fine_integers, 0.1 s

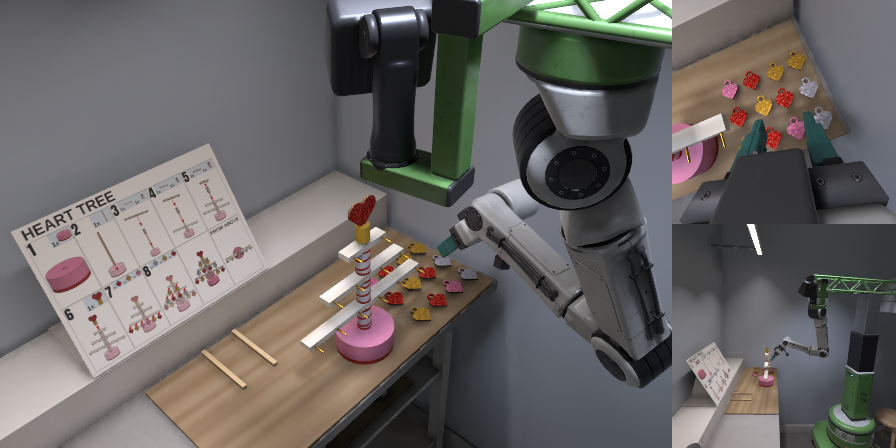R 611 -338 149, 57 -19 -80, -35 -94 -3, 49. Base. Camera 169 640 962, 50 -64 -58, -81 -59 -4
61057,-33752,14869,28566,-5255,9578,4942,0,0,0

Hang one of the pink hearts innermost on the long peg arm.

61054,-33932,13141,29516,-4543,7282,4942,1,-1,0
